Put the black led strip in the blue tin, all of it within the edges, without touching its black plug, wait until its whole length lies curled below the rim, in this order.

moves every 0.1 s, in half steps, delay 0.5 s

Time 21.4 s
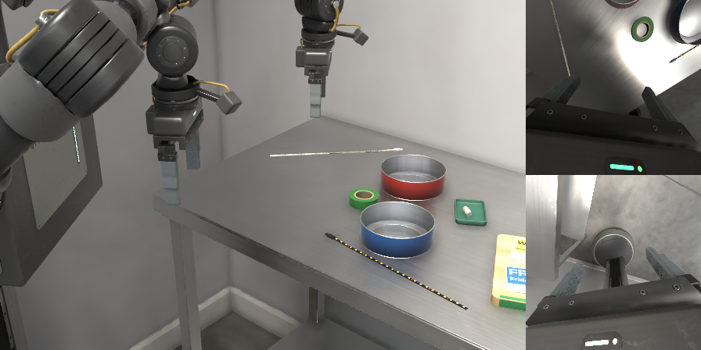C526 R467621490500600500485500401110e452552430 L526631595500600500485500401110e473559626

hold
B500500495
B500500482
R499500497 L501500498 B500500465
L500498494 B500500450
B500500439
L500498496 B500500433
B500500436
B500500442
L499500502 B500500452
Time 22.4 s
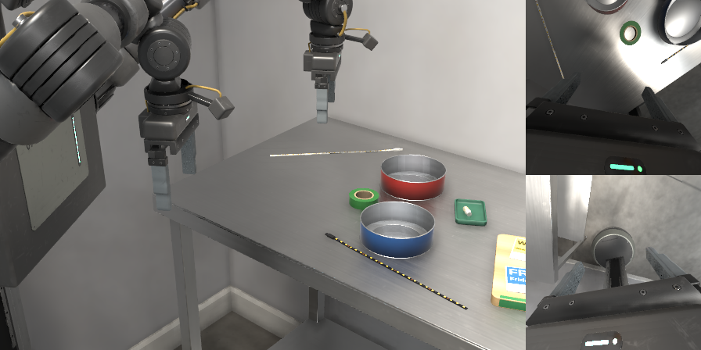C526 R465621484500600500478500403110e447552426 L531631585500600500478500403110e478559621

B500500467
L499500502 B500500485
L500500506
hold
R501500503
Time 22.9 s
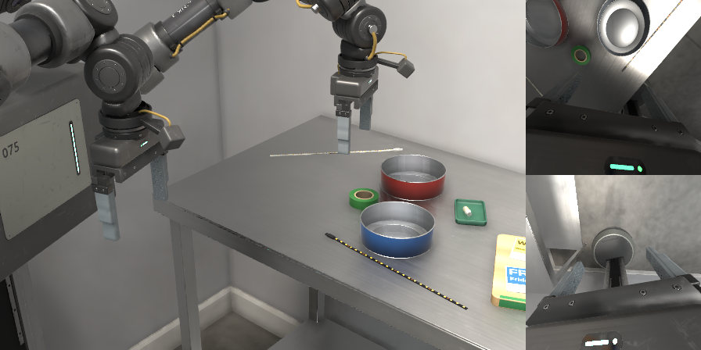C526 R452621464500600500456500410110e422552412 L540631547500600500456500410110e498559594

hold
hold
hold
hold
L506512490500504500460e501498486
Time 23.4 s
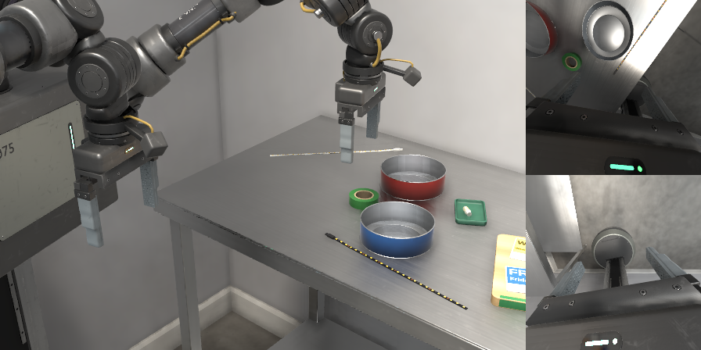C526 R450621461500600500452500412110e414552410 L541631541500600500452500412110e502559587

L515526474500510500460e503498469
L523542451500516500460e514510448
L534556436500522500460
L538568429500526500460
L542570426498528499468
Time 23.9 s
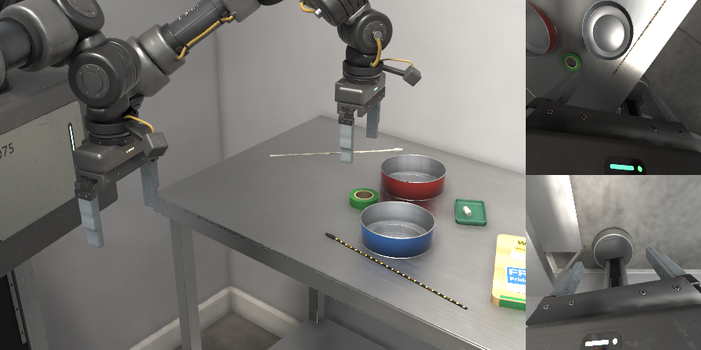C526 R450621461500600500452500412110e415552410 L541631540500600500452500412110e501559587

L539568427499526497500
L536564430499524497500
L528552444500518500500
L520538459500512500500
L514522475
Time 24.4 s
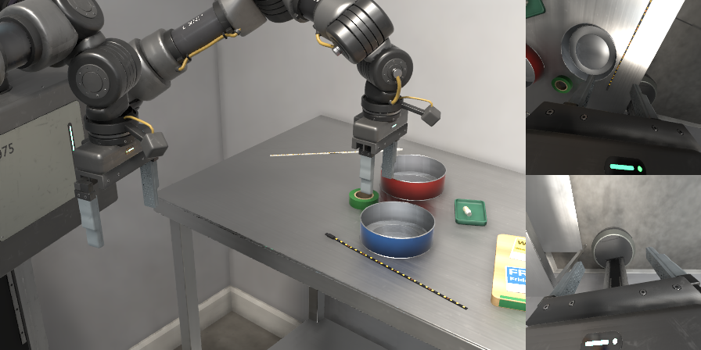C526 R450621461500600500452500412110e415552410 L549644526499600500437500423056e506564573

L508512486
hold
L501502498
hold
hold
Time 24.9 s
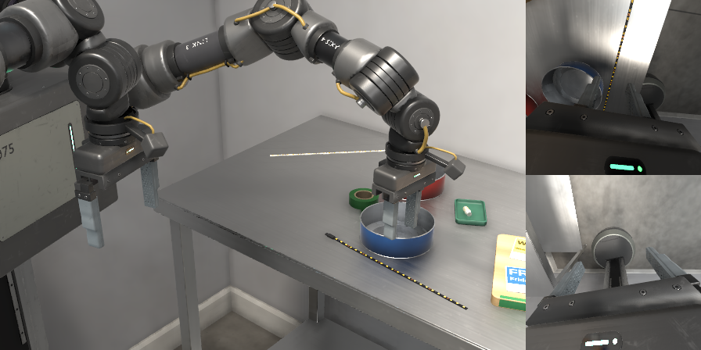C526 R450621461500600500452500412110e415552410 L556658511499600501425500434046e509576553

hold
L500512500500500500474
L498528499
L498544499
L500552500e516540508
L498554499
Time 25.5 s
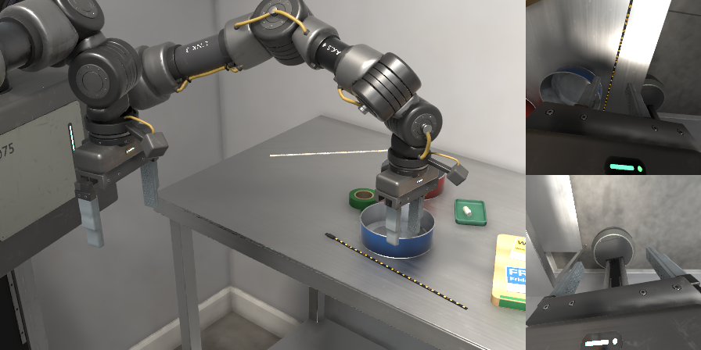C526 R450621461500600500452500412110e415552410 L557659510500600500425500434046e509578550

L500548500
L500540500
L500530500
L498522499
L500516500
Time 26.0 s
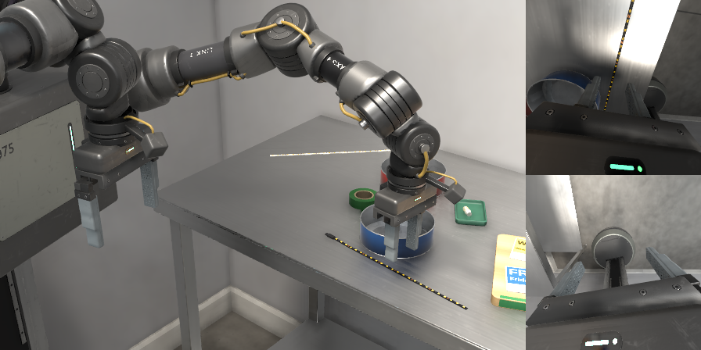C526 R450621461500600500452500412110e415552410 L557669510500600500425500434044e512583551

L500510500
hold
hold
hold
L500502500
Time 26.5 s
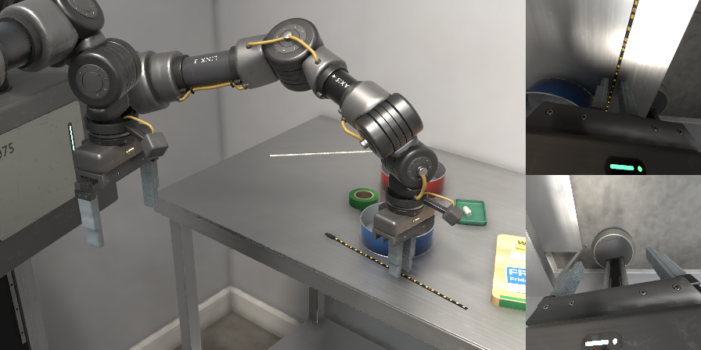C526 R450621461500600500452500412110e415552410 L557678510500600500425500434020e514590552

L500500500
hold
hold
L500500500500500500497
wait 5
L500500500500500500497
hold
L500500500500500500497
hold
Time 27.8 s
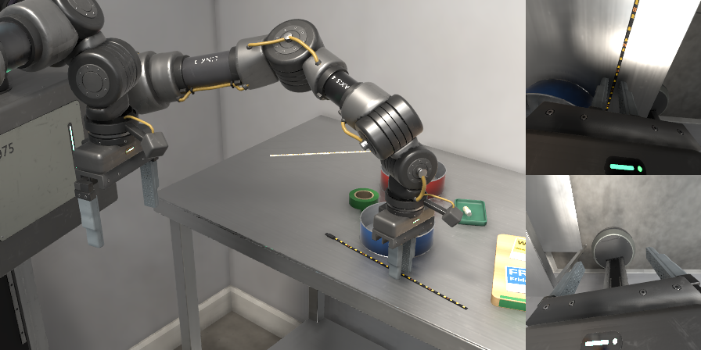C526 R450621461500600500452500412110e415552410 L557678510500600500425500434020e514590552

L500500500500500500497
hold
L498500499500500500497
hold
L500500500
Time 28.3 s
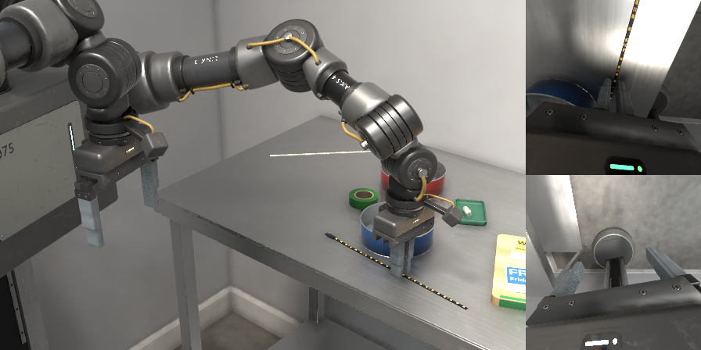C526 R450621461500600500452500412110e415552410 L557678510500600500425500434011e514590552

hold
L500494500
L500482500
L502466501
L501452503
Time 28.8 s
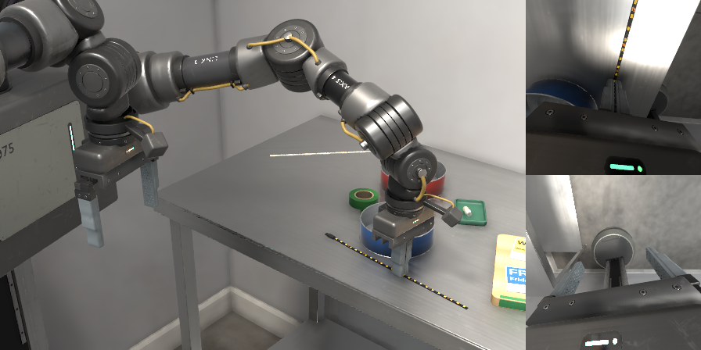C526 R450621461500600500452500412110e415552410 L557678510500600500425500434001e514590552

L502436505
L503422508
L507412509499500497500
L506402511e475442503
L508396514497500497500e473438502
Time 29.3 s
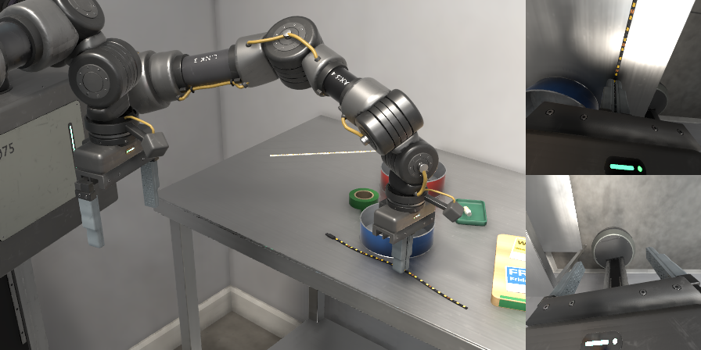C526 R450621461500600500452500412110e415552410 L557674510500600500425500434001e513588552

L509392514496500494500e471438504
L512394518497500492500
L517402524497500492500
L523416530497500492500
L528436539497500492500
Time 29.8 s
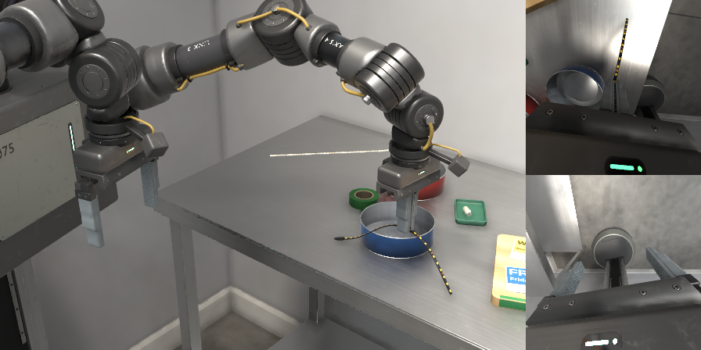C526 R450621461500600500452500412110e415552410 L558654512501600499425500434001e509576552

L529462541
L527484541499500497500
L521496530
L514502520
L508502512501500498500
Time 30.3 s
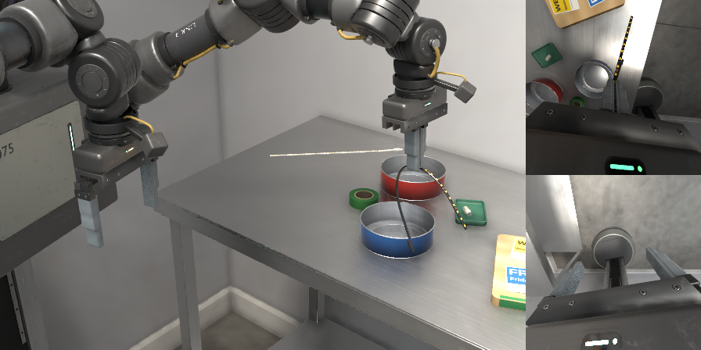C526 R450621461500600500452500412110e415552410 L562627517507600495425503434001e502563553

hold
hold
hold
L499514502501500503500
L497530503504500506500
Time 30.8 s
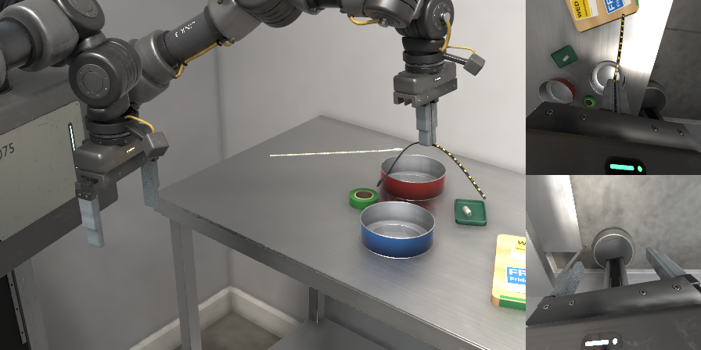C526 R450621461500600500452500412110e415552410 L568623526510599494425504434001e502562554

L493550506504500506500
L491560507502500505500
L481562521502500505500
L470552533503500508500
L459530544503500508500e503492570
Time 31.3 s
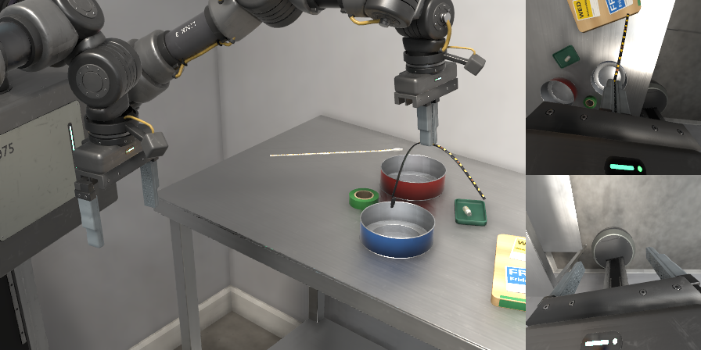C526 R450621461500600500452500412110e415552410 L569623527510599494425504434001e503563555

L452514552503500508500
L448504557502500505500
L449506559
L453512555501500503500
L459522550
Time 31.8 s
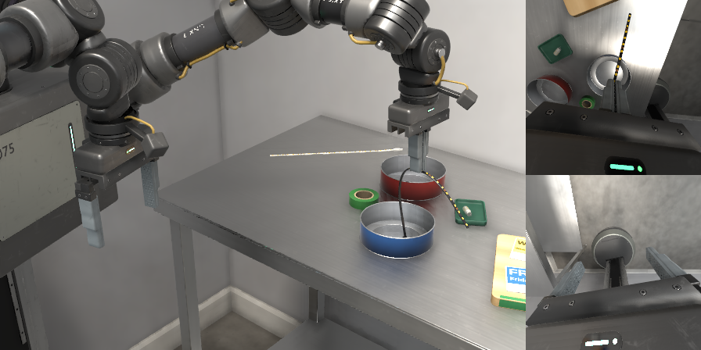C526 R450621461500600500452500412110e415552410 L565638531504600498425502434001e507568564

L474538533
L494552515e508524523
L517556500e515526495
L533550492
L544538487
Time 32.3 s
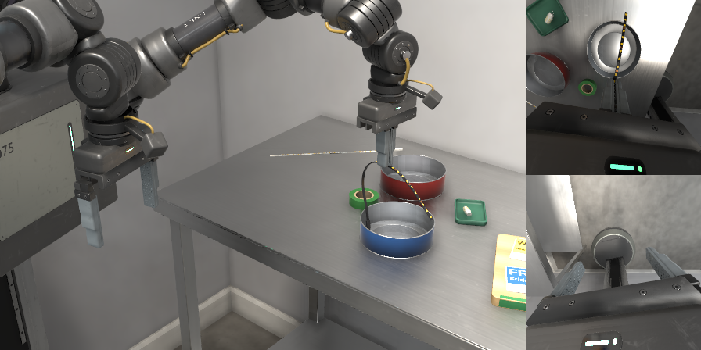C526 R450621461500600500452500412110e415552410 L552641545501600500425500434001e505565586

L551528485
L553524484
L553526484
L547530484
L536536486
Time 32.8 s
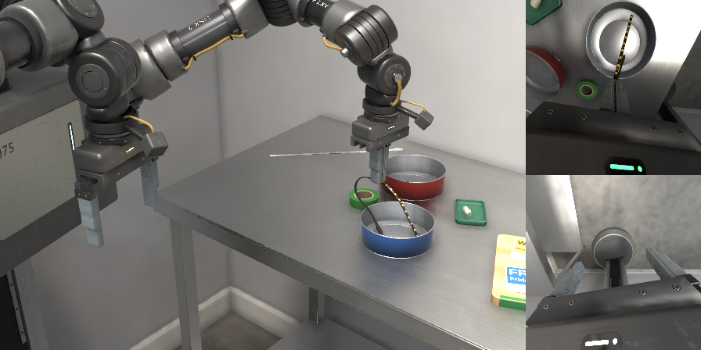C526 R450621461500600500452500412110e415552410 L553653549500600500425500434001e508571590

L521542489
L511542494
L506540496
L503538497
L501532498
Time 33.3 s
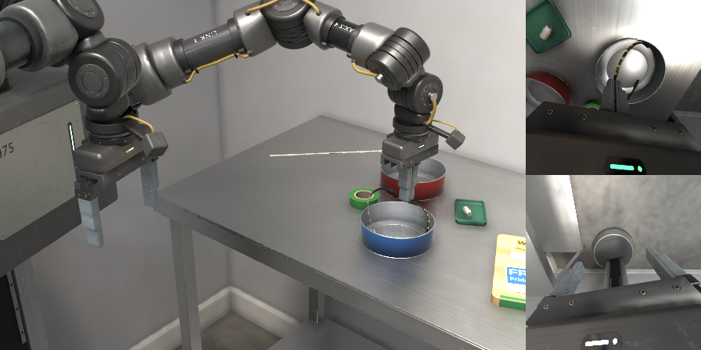C526 R450621461500600500452500412110e415552410 L566661545499600500425500434001e513579576

L500526500
L500514500
hold
hold
hold
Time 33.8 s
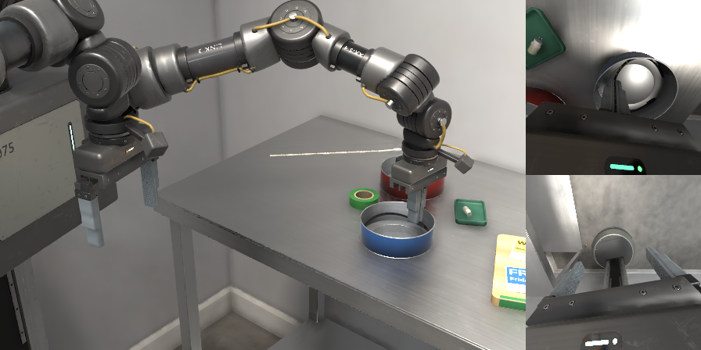C526 R450621461500600500452500412110e415552410 L569672543500600500425500434001e516587572

hold
L499500502500500500513
hold
hold
L499498497
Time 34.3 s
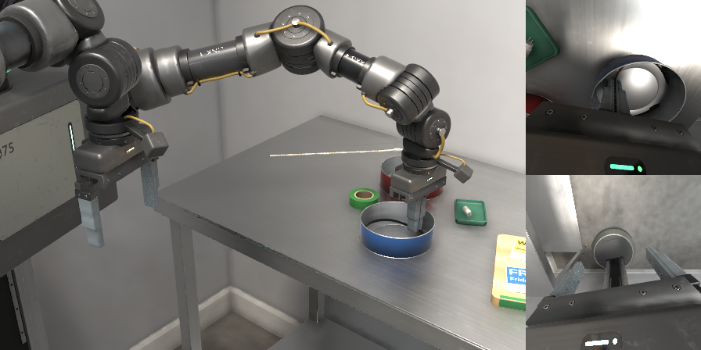C526 R450621461500600500452500412110e415552410 L569675543500600500425500434001e516589572

L499488497
L498472499
L496450499
L495428496
L495416492
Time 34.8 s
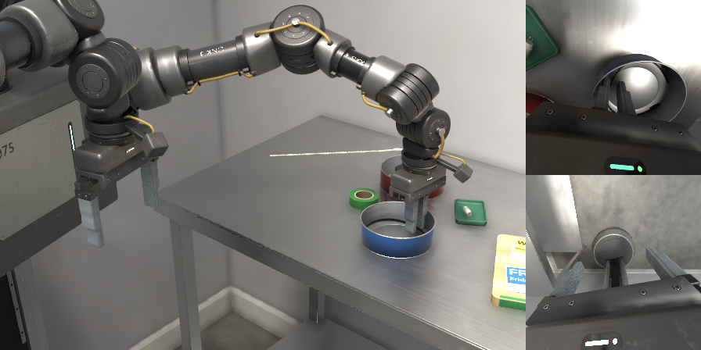C526 R450621461500600500452500412110e415552410 L569675543500600500425500434014e516589573

L491408484
L488406476
L485406468
L485420466e473452455
L489444474e476462463
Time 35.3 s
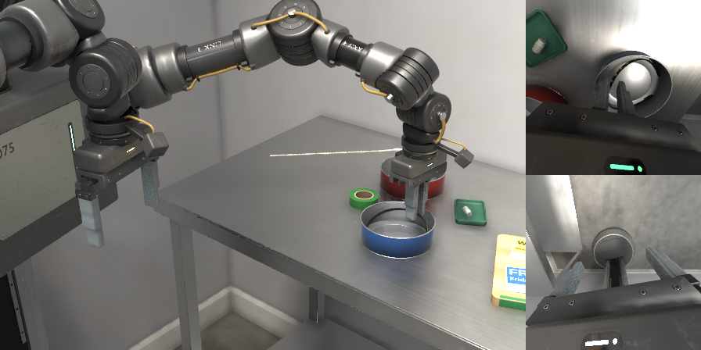C526 R450621461500600500452500412110e415552410 L569666543500600500425500434014e515583572

L492468486
L498486495
hold
hold
hold
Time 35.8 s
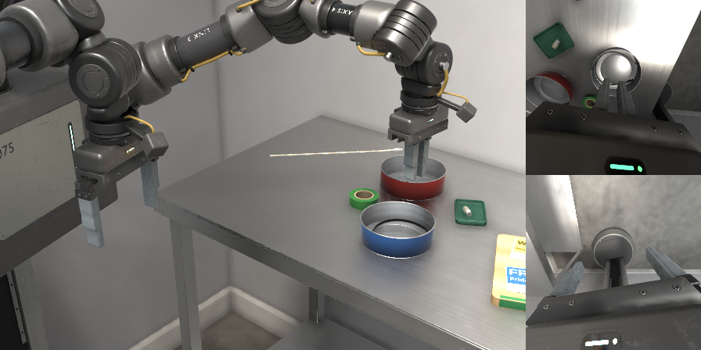C526 R450621461500600500452500412110e415552410 L566642536500600500425500434014e509571564

L500500500500500500540
L500500500500500500540
L500500500500500500540
L500500500500500500540
L500500500500500500540
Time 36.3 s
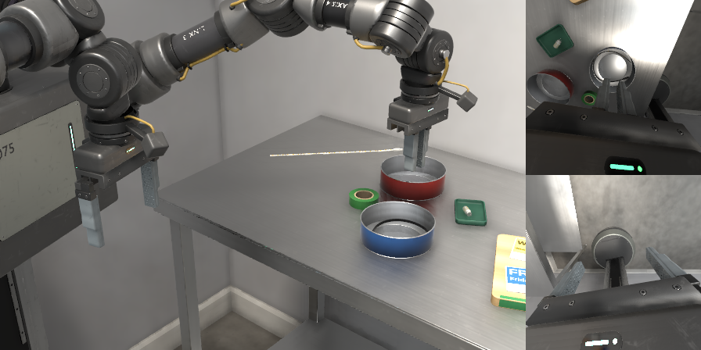C526 R450621461500600500452500412110e415552410 L565638535500600500425500434014e507568561

L498500499500500500540
hold
L500498500
hold
hold
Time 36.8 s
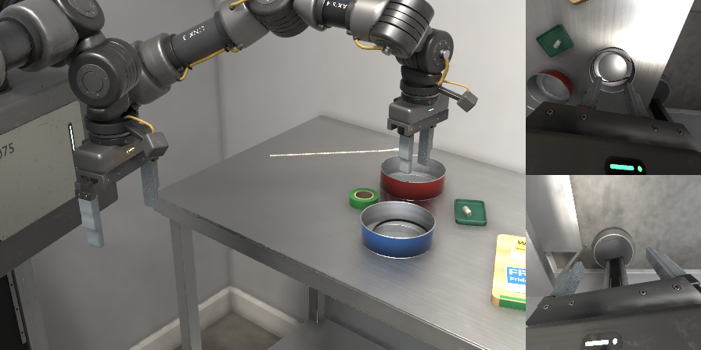C526 R450621461500600500452500412110e415552410 L565638534500600500425500434048e507568560

hold
hold
hold
hold
hold
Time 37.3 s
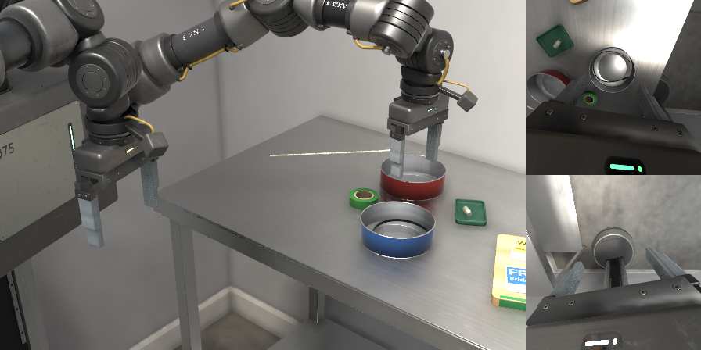C526 R450621461500600500452500412110e415552410 L565638534500600500425500434088e507568560

hold
hold
hold
hold
hold
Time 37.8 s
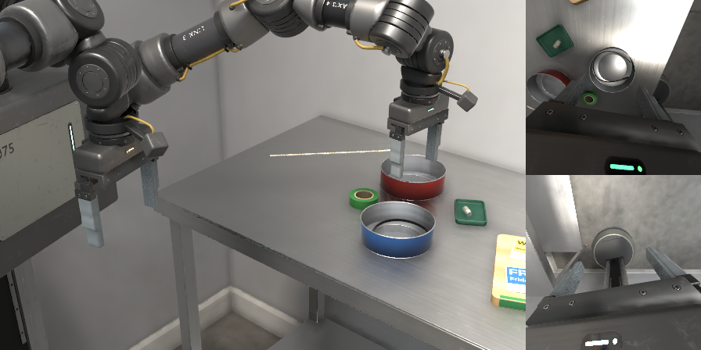C526 R450621461500600500452500412110e415552410 L565638534500600500425500434088e507568560

hold
hold
hold
hold
hold
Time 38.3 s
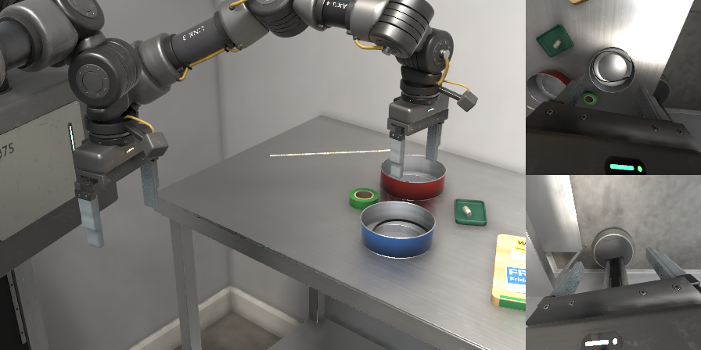C526 R450621461500600500452500412110e415552410 L565638534500600500425500434088e507568560

hold
hold
hold
hold
hold
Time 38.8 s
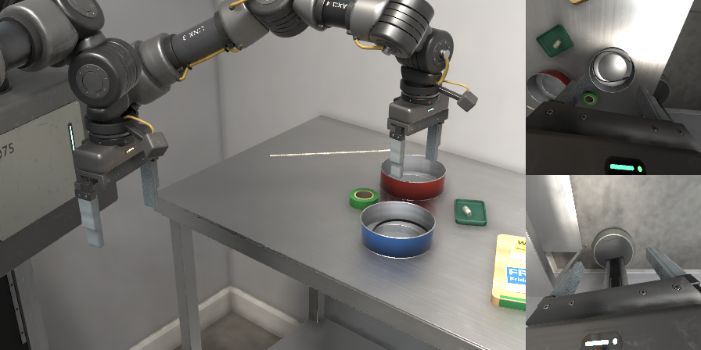C526 R450621461500600500452500412110e415552410 L565638534500600500425500434088e507568560

hold
hold
hold
hold
hold
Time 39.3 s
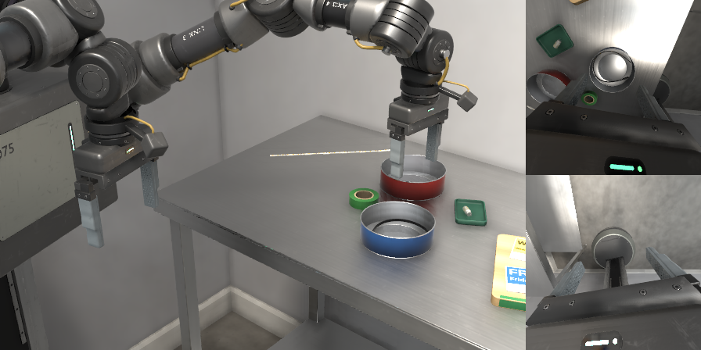C526 R450621461500600500452500412110e415552410 L565638534500600500425500434088e507568560

done
